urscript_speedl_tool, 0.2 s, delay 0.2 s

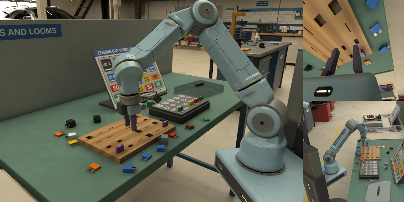R -60 345 736, 7 100 4, 54 0 -84, 36. Base. Camera 429, 0 33 95, 100 0 0

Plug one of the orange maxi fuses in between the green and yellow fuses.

speedl(in_tool([-0.239, 0.048, 0.031, -0.06, -0.46, -0.61]), a=5)
rq_move(127)
set_base([0.000, 0.000, 0.00])
